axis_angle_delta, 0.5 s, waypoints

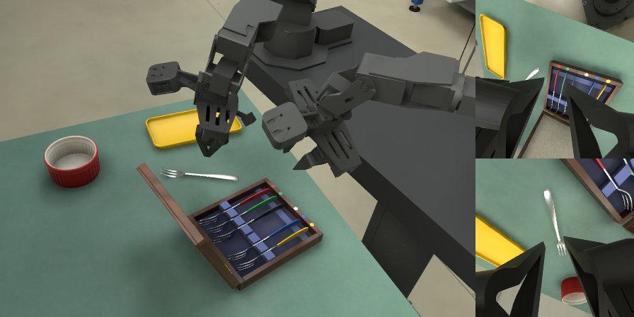R 481 -155 73, 14 -11 -98, 54 84 -1, 26. L 396 -33 109, 15 -36 -92, 4 93 -36, 30. Camera 773 356 606, -42 -59 -69, -85 53 6

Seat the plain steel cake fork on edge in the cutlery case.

right position: 0.1 0.2 -0.9; rotation: -0.36 -0.20 -0.91 1.2; gripper: 2.3
left position: 0.1 -0.3 -0.2; rotation: -0.90 -0.40 0.19 1.0; gripper: 3.0
